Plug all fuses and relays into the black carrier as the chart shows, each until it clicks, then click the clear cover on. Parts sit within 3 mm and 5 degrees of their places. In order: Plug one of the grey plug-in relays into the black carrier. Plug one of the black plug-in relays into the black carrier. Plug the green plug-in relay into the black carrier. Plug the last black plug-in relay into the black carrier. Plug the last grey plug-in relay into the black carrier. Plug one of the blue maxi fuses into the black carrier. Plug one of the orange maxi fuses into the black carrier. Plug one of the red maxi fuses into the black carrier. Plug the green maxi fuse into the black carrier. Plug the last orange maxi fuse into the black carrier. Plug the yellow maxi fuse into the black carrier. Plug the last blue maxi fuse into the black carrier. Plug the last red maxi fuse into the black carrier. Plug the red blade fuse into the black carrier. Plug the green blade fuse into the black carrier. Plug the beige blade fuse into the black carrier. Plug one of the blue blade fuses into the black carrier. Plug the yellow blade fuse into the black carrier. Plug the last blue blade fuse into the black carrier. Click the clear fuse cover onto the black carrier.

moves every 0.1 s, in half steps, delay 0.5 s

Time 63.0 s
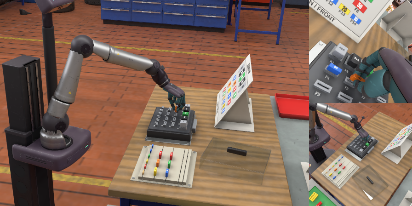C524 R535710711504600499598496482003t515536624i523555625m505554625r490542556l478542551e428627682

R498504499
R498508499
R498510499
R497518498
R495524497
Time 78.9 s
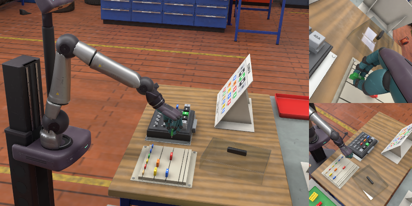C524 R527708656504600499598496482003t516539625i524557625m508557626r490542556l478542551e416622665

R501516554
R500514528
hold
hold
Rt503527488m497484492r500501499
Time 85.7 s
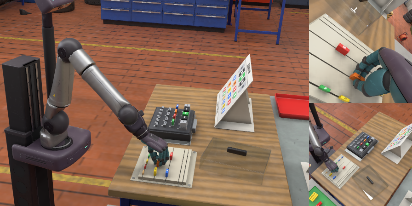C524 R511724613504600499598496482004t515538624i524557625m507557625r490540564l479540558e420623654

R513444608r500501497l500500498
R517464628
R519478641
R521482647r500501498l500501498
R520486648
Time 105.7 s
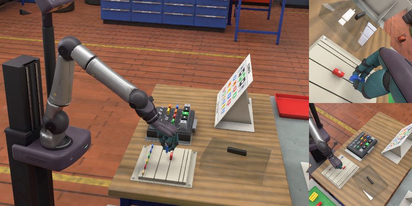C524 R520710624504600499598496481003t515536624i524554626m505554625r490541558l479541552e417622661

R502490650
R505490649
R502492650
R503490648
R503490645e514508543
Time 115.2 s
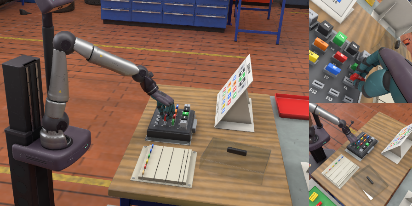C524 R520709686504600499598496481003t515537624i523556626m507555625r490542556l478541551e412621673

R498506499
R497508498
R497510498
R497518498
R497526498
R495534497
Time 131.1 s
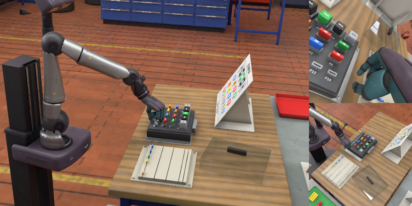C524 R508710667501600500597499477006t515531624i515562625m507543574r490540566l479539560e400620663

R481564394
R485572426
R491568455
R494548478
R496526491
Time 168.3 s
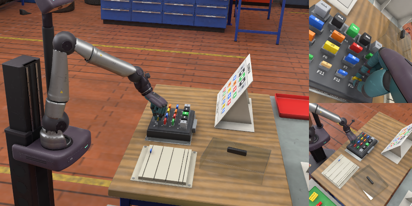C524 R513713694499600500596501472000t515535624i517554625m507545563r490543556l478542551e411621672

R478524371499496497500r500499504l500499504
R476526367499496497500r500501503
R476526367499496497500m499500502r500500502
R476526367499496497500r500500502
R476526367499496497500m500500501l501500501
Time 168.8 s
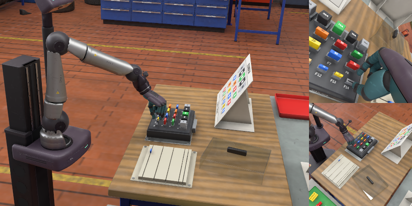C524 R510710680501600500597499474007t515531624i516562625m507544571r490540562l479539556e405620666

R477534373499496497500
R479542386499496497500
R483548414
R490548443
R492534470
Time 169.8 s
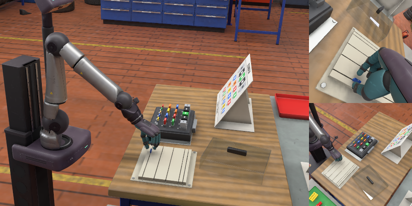C524 R504724638503600500598497478007t515531624i516562625m507544574r490540566l479539560e407620663

hold
Rt500503500i500497500
hold
R499500502t500503500i500497500
Rt500503500i500496500
Rt500501500
Rt500498500i500496500
R498500499i500496500
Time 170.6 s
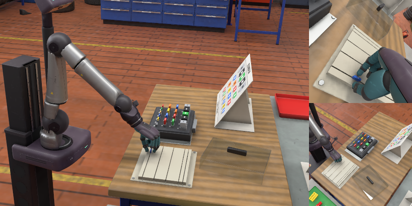C524 R503725638503600499598497478005t515533624i516561625m507544574r490540566l479539560e408620663

Ri500496500
Ri500496500
Rt501504500i501497499l500500499
Rt501508498i501493497m500500497r500500497l500501498
Rt501510497i502491496l501500497
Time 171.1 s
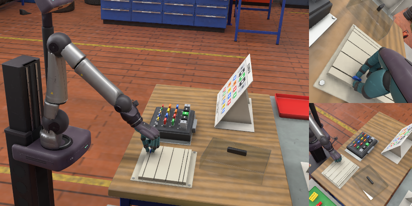C524 R504725638503600499598497479001t515533624i516556625m506544574r490540566l479539560e408620663

R498496499t501507498i501495498m500500497r500500497l501500497
R498484499i501494498m500500497r500500497
R498466503t500506498i501492497m500500497r500500497l500500498
R501446522t500507498i501491496m500500497r500500497l500500498
R506434545500502500500
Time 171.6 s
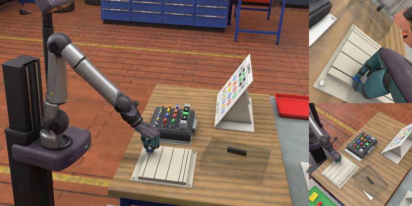C524 R503725638503600499598497478000t515534624i517552625m506544572r490541565l479539558e408620663

R509440575500504500500m500500497r500500497l500501498
R512452598500506500500
R515466616498506499500
R518474624498506499500t501507498i501492497m500500497r499501498l500501498
R517480628501506498500
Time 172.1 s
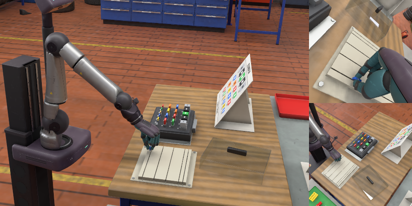C524 R504720639503600499598497479000t515536623i517552625m507544568r490540560l479539555e403620663

R517482628501506498500
R516486623m500501499r500502499l500501499
R516490614500506500500
R511502588
R507512560
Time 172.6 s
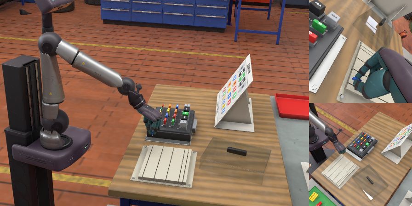C524 R507712660503600499597497476000t515536623i517552625m507544564r490541557l479540552e400620663

R502514532e515502518
hold
hold
hold
hold
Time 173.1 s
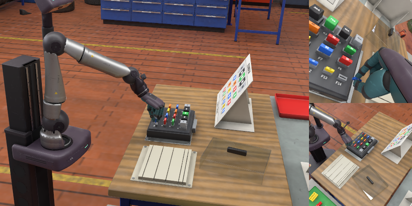C524 R510710682503600499596497472000t515536623i517552625m507545563r490543556l478542551e405620666

hold
R503500499501500505500
R505502499503500511500
R505504499503500511500
R503506499
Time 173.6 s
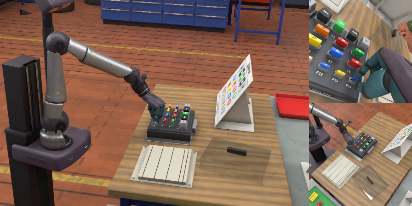C524 R510712685503600499596497472000t515536623i517552625m507545563r490543556l478542551e406620667

R498508499
R498508499
R498508499
R497506498
R497506498
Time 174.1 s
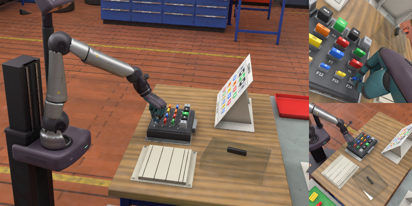C524 R511713685498600500596502472000t515536623i517552625m507545563r490543556l478542551e408621669

hold
hold
R496502500t502510497i502489496
R493502500t503518493i503481491m500500501r500500501l501500501
Rt504524490i505475487
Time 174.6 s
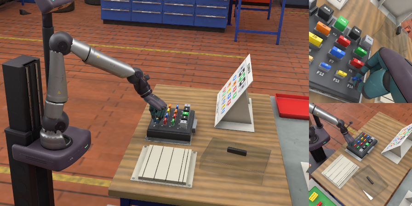C524 R511714685498600500596502472000t515536623i517552625m507545563r490543556l478542551e409621669

Rt504524490
Ri504474486r500500499
Rm500500499l500500499
hold
Ri505475486
hold
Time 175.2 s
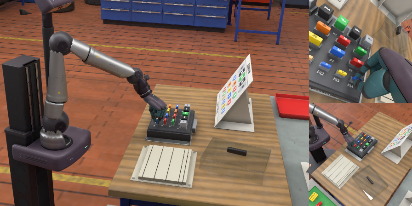C524 R511714685498600500596502472000t515538623i518551625m507545563r490543557l479542552e409621669

R497502498
hold
R497504498
R497506498
R496516500
R494524499
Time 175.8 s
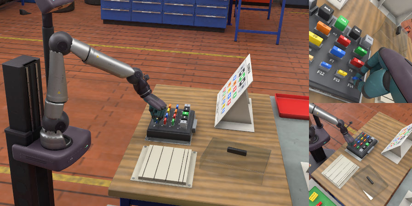C524 R511714685498600500596502472000t515537623i517551625m507545563r490542556l478542551e409621669

hold
hold
R496512500
R497502501
hold
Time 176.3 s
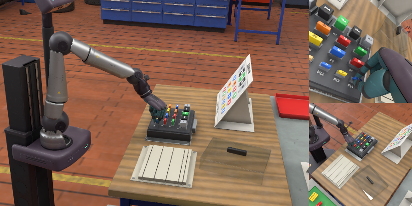C524 R511714685498600500596502472000t515537623i517551624m507545563r490542556l478542551e409621669

hold
hold
R497500501t504518493i504481491
R497496501t501506498i501493497
R497490501t500499500i500501500
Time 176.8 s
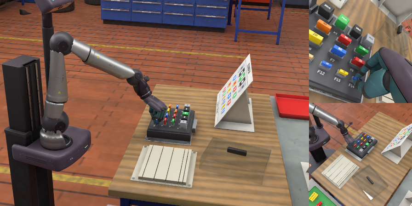C524 R511715685498600500596502472000t515537623i517551624m507545563r490542556l478542551e410621669

R498482499500496500500t500497500i500503500
R499468497500484500500t500495500i500504500
R504458493500472500500t501493501i499509500m500499505r500500503l500499504
R514458485500460500500t501495501m500499504r500499504l500499503
R527462474501454498500t500498501m500499507r500498507l501498505
R542474460501452498500r500499504l500500503
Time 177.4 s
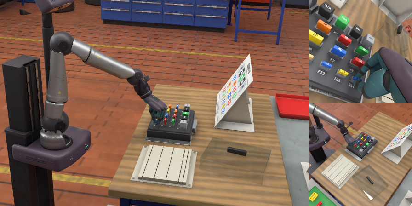C524 R511714685497600500596503472000t514535623i517554625m507545563r490542556l478542551e409621669

R553482450501452498500t500501500m499501504r500500504l500500503
R561488443501452498500m500500502r500500502l500500503
R564492438501452498500m500500502r500500502l500500502
R564494438502450497500m500500502r500500502
R566494439502450497500m500500502r500500502l501499501
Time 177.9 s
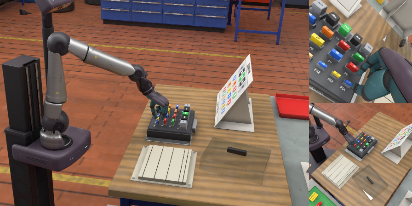C524 R515708682497600499600503496009t515530624i516563625m507543570r490541562l479540556e408620666

R563494440502450497500r500499501l501499501
R563494440502450497500m500500501
R563494440501450498500
R563494440501452498500
R563496440501452498500
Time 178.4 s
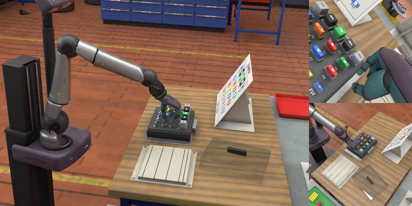C524 R527706671498600499596503528008t515530624i516563625m506544573r490541566l478540559e420623664

R563496440503452499500
R564496438503452499500e595562449
R563496440501452498500e598574448
R563496440501452498500e598584448
R560496442501452498500
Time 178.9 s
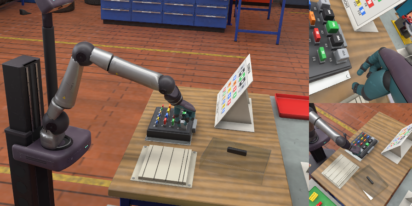C524 R540705659498600499581502558008t515530624i516563625m507544574r490540566l479539559e437629655

R552500447501452498500
R541506457501454498500
R527514470501466498500
R516516481
R506514490
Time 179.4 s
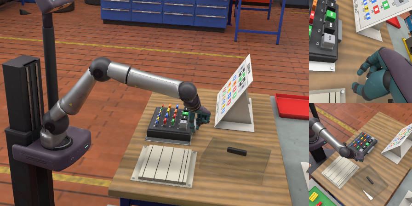C524 R554704648499600499558501581008t515530624i516563625m507544574r490540566l479539559e456643645

hold
hold
hold
hold
B504500500
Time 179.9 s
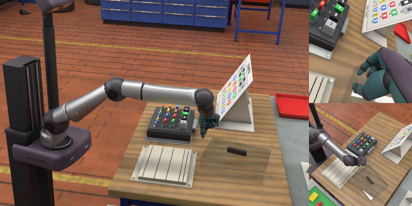C524 R560707642500600500539500592008t515530624i516563625m507544574r490540566l479539559e467658639

B515498500
B529496500
B543495500
B551494500
B554493500
B551493500
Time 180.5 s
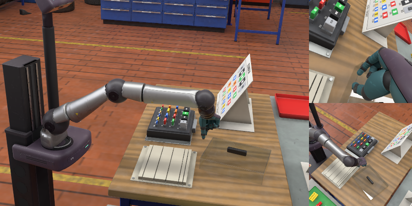C524 R562707641500600500539500592008t515530624i516563625m507544574r490540566l479539559e470659638

B544495500
B532496500
B517498500
hold
hold
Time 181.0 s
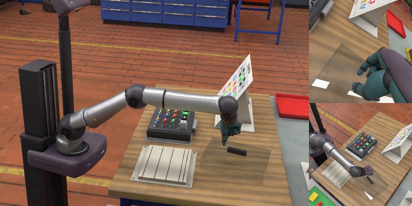C524 R585708627500600500539500592008t515530624i516563625m507544574r490540566l479539559e492659624

hold
hold
hold
hold
hold
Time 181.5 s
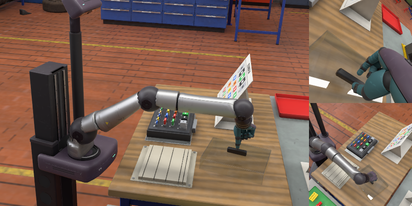C524 R592707623500600500539500592008t515530624i516563625m507544574r490540566l479539559e499658620

Ri500501500
Rt500495501i500508502m499500506
Rt500481503i501520503m499504524
Rt500467501i504532501m498528544
Rt500465497i507533497m499550543
Rt500476496i506522496m501556525
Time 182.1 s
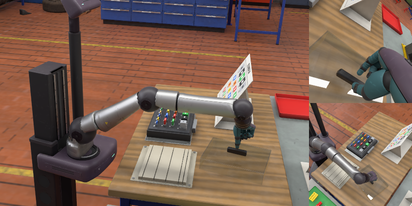C524 R592707623500600500539500592008t515530624i516563625m507544574r490540566l479539559e500659620

Ri504510497m503535506
Rt500495499m502517500
Ri501501500
Rm500503500
Rt500508501i500490501m500493499
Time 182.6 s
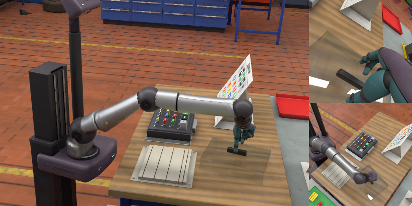C524 R592707623500600500539500592089t515493624i522603625m505589626r490540566l479539559e500659620

R497506501t500514501i500488501m500488499
R497512501t500514501i500487500m500488500
R496518502i500488500m500487500
R496520502i500487500m500487500
R496520502500502500500i500487500m500488500
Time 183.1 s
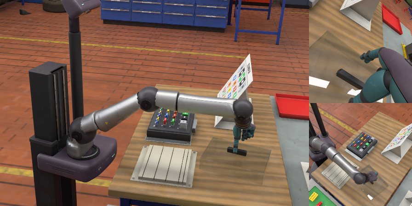C524 R592707623500600500539500592096t515489623i523603625m506604625r490540566l479539559e500659620

R497520501t500502498i500488500m500488500
R499520502t500509499i500489500m500488500
R498522503t500512500i500495500m500495500
R496522502t500512500i500497500m500495500
R496518502t500512500
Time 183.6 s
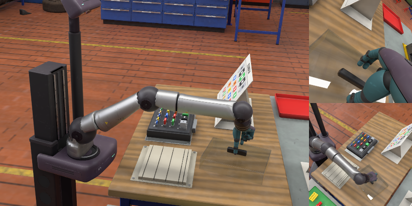C524 R592711623500600500539500592063t515504625i523581625m506583625r490540566l479539559e500658620

R497512501t500503500i500497500m500497500
Rt501511498i500492499m500492498r500501498l500500498
Rt500503500i500498500m500498500r499500500l500500501
Rt501512498i500496499m500495499r500500498l500500499
Rt499498501i500505500m500504501r500500501l500500501
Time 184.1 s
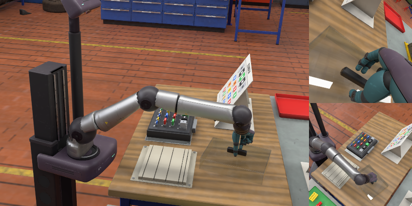C524 R592715624500600500540500592038t515518624i523571625m506571625r490540566l479539559e500658620

hold
Ri500506501
Rt499498501i500502501m500500501
Rt500503500i500497500m500496500
Rt500505500i500495500m500495500
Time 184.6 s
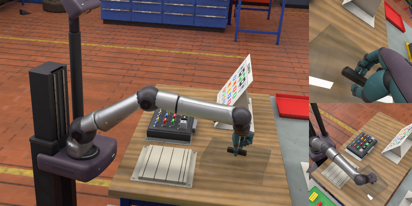C524 R592716624500600500540500592023t516528623i523566625m506566624r490540565l479539559e500658620

Ri500495500m500494500
Rt500505500i500495500m500495500
Ri500495500m500495500
Rt499500500i500495500m500495500
Ri500495500m500495500
Ri500495500m500500499
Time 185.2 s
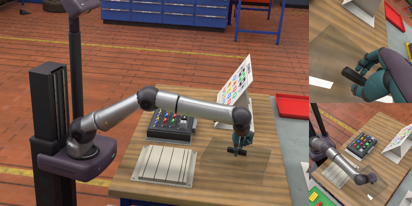C524 R592716624500600500540500592025t515527624i523567625m506566625r490540566l479539559e500658620

Rt500501500i500494500
Rt500504499i500499499m500498499
Rt501514496i499495497m499493498r500500499l500500499
Rt502522493i498491496m499489496r500500497l501500497
Rt503525491i498488496m499488495
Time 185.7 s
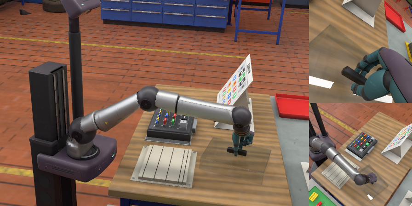C524 R592716624500600500540500592018t515527625i524560626m506560626r490540566l479539559e500658620

Rt503523492i498488496r500500497l501501497
R497488498m500488495r500500497l501500498
R497470498l500500498
R492438505500510500500m499488494r500500497l500500498
R486402515501524498500
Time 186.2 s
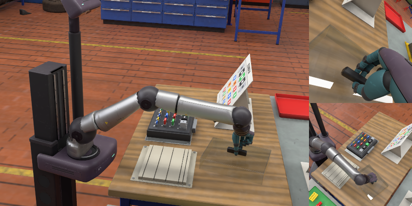C524 R592716624500600500540500592011t515532624i523558625m506558625r490540564l479539558e500658620

R470388536501538498500t502523491r500501497l500501498
R453394556500546500500
R437416579500548500500
R424440594500548500500r499501498l500501498
R416462604500548500500
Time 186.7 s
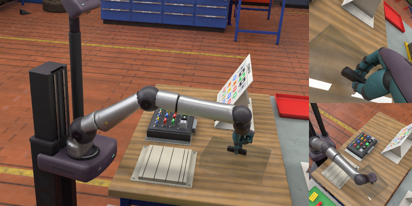C524 R592711624500600500542500591011t515532624i523558625m506558625r490540560l479540554e498655621

R412472606498550499500
R411478608498550499500r500502499
R411480608501548498500
R410484610501548498500
R412486611501548498500
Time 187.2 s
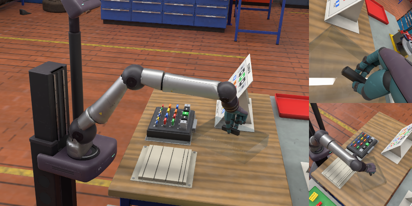C524 R582695637500600500567500574010t515532624i523558625m505558625r490541557l478541551e477634633

R412486611500548500500
R412488611500548500500
R412490611500550500500
R412492611501550498500t501522491
R414492612501550498500
